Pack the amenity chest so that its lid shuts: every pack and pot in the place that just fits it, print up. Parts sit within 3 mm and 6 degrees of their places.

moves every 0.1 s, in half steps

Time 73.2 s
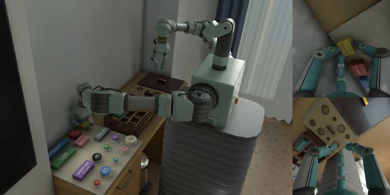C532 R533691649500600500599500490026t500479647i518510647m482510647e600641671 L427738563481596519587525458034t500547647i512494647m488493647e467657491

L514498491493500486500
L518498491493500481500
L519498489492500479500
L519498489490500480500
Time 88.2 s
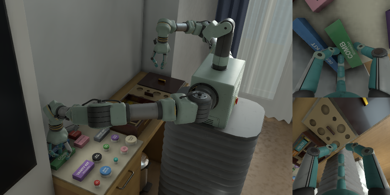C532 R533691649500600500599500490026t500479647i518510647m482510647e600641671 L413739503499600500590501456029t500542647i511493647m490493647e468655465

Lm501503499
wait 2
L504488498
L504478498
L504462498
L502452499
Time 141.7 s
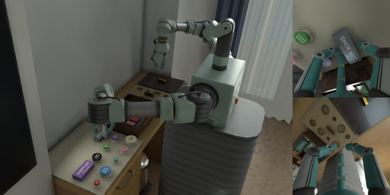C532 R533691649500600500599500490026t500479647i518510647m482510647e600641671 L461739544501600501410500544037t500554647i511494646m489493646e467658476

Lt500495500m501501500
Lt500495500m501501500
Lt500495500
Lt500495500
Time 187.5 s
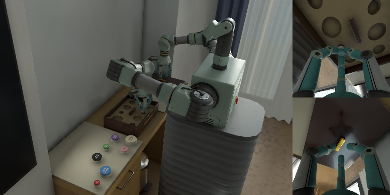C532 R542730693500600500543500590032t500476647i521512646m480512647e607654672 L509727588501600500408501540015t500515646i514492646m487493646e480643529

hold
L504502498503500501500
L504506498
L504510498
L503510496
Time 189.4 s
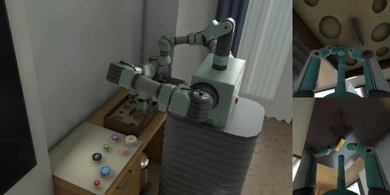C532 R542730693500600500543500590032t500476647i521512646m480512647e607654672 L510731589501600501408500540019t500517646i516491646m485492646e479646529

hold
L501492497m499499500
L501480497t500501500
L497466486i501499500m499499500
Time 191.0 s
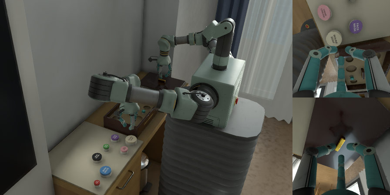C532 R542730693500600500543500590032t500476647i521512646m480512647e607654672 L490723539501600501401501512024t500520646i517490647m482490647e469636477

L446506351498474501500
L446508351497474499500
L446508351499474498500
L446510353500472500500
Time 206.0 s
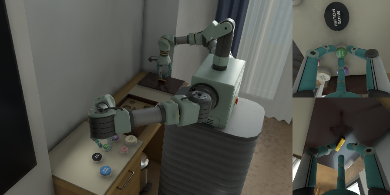C532 R542730693500600500543500590032t500476647i521512646m480512647e607654672 L464738520500600501400500503033t500524646i521488646m479488646e472656453

Lt500496500i496502500m504502500
Lt500496500i496502500m504502500
Li497502500
Lt500499500i498502499m503502499
Lt500496498i493504496m508505496
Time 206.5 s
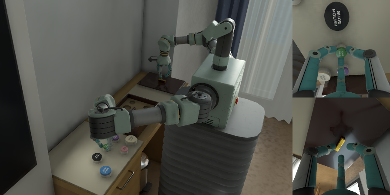C532 R542730693500600500543500590032t500476647i521512646m480512647e607654672 L464738520500600501400500503027t500522647i518489647m481489647e472656453

Lt500492496i489507494m512507494
hold
L502496499i490505495
L502488499
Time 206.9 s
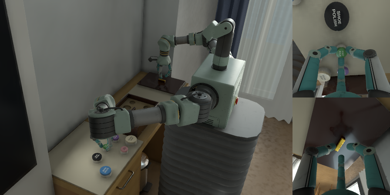C532 R542730693500600500543500590032t500476647i521512646m480512647e607654672 L464738520500600501400500503025t500521646i517490646m482490646e472656453

L502478499
L501464497
L501454497
L501448497
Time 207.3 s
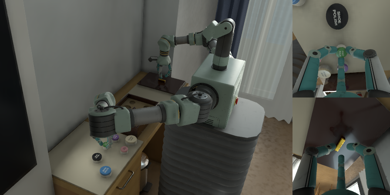C532 R542730693500600500543500590032t500476647i521512646m480512647e607654672 L464734520500600501400500503025t500521646i517490645m482490646e472654452

L501450497
L502462499
hold
hold
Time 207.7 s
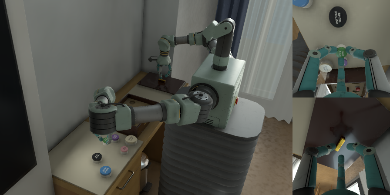C532 R542730693500600500543500590032t500476647i521512646m480512647e607654672 L464728520500600501400500503025t500521646i517490645m482490646e472650452

hold
hold
L508480507
L518462518i491505496m510507495
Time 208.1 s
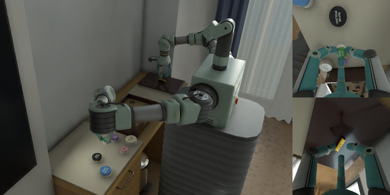C532 R542730693500600500543500590032t500476647i521512646m480512647e607654672 L465727521500600501400500502025t500521646i517490645m482490646e472649452

L530440534
L539428548
L553428568
L565438584
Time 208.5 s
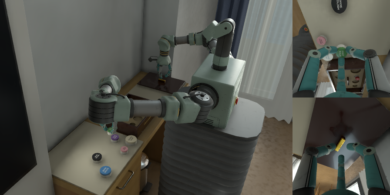C532 R542730693500600500543500590032t500476647i521512646m480512647e607654672 L471717529500600501400500503025t500521646i517490645m482490646e471643458

L577460598
L582480605e486466627
L584502608
L582520605
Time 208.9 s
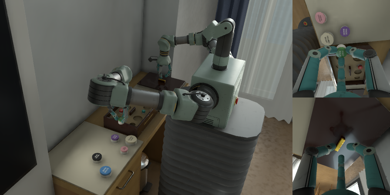C532 R542730693500600500543500590032t500476647i521512646m480512647e607654672 L483714545500600501400500503025t500521646i517490645m482490646e469637475

L577536596
L570546584
L555552567
L538554546
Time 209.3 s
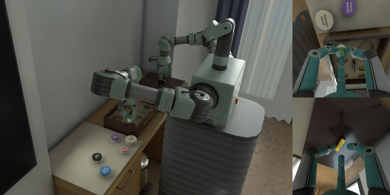C532 R542730693500600500543500590032t500476647i521512646m480512647e607654672 L493721558500600500400500503025t500521646i517490645m482490646e468639494

L524546526
L512534512
L505520502
hold
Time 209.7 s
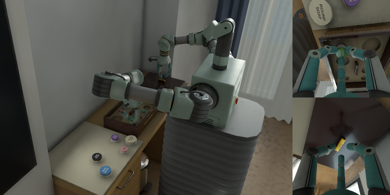C532 R542730693500600500543500590032t500476647i521512646m480512647e607654672 L495727561500600501400500503025t500521646i517490645m482490646e468644499

hold
hold
hold
L502502499504500503500
L504506498504500505500
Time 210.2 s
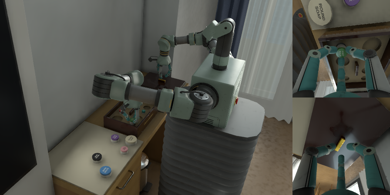C532 R542730693500600500543500590032t500476647i521512646m480512647e607654672 L495727561500600502400500503025t500521646i517490645m482490646e468645499

L503510496504500505500
L503512496
L503512496
L501512497
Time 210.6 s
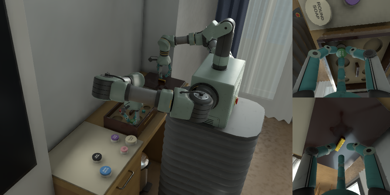C532 R542730693500600500543500590032t500476647i521512646m480512647e607654672 L495729561498600503400498503025t500521646i517490645m482490646e468646499

L501512497
L501510497
L501508497
hold
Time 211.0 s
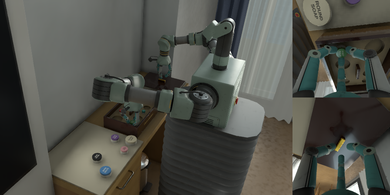C532 R542730693500600500543500590032t500476647i521512646m480512647e607654672 L495731561498600503400498503025t500521646i517490645m482490646e468648499

hold
hold
Lt500492496m510508494
hold
hold
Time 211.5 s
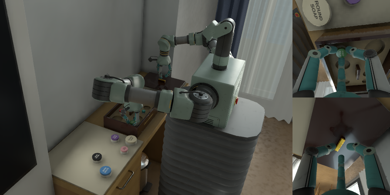C532 R542730693500600500543500590032t500476647i521512646m480512647e607654672 L495731561498600503400498503025t500521645i517490645m482491646e468648499

Lt500496499i496502499m505503498
Lt500500501i500500501m500499500
L501492497t500501500i501499500m499499500
L501484497t500501499i501499499m499499500
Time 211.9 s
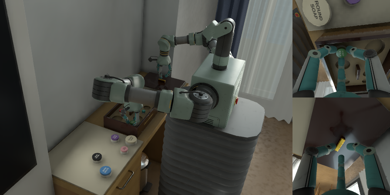C532 R542730693500600500543500590032t500476647i521512646m480512647e607654672 L495731561498600503400498503028t500522646i518489646m481489646e468648499

L500470491500498500500t500501499
L498454483500496500500
L495448462500482500500
L490454434500462500500i501500500m499500500
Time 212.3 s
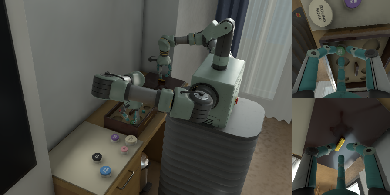C532 R542730693500600500543500590032t500476647i521512646m480512647e607654672 L495726559498600503400498500029t500523645i519489645m480489646e468643497

L483470406499444498500t500500501i502499501m498499500
L479488388500430496500t500501501
L477502380500422496500i502499501
L478512377500418496500
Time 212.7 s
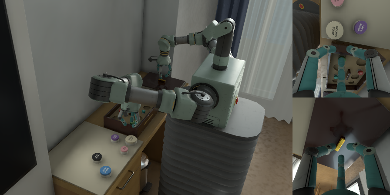C532 R542730693500600500543500590032t500476647i521512646m480512647e607654672 L492723544499600503405499468032t500524646i520488646m479488646e468639482

L479518379498418496500t500501500
L479524383496420497500
L483524395496426497500
L485526409496434497500
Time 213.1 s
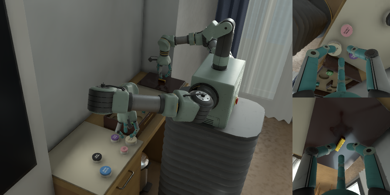C532 R542730693500600500543500590032t500476647i521512646m480512647e607654672 L488726526500600501427501431033t500525646i521488646m478488646e470640464

L490526429499448498500
L493526450499464498500
L496522469500478500500
L498514483
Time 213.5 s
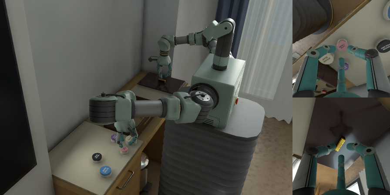C532 R542730693500600500543500590032t500476647i521512646m480512647e607654672 L487731517500600501445501416033t500525646i521488646m478488646e472643454

hold
hold
hold
hold
L502510499t500505500i505497500m496497500
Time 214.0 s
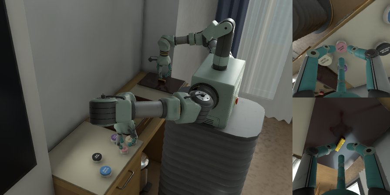C532 R542730693500600500543500590032t500476647i521512646m480512647e607654672 L486732517500600501447501415033t500525646i521488646m478488646e472643454

L502522499497500499500
L500532500
L499532498
L499526498
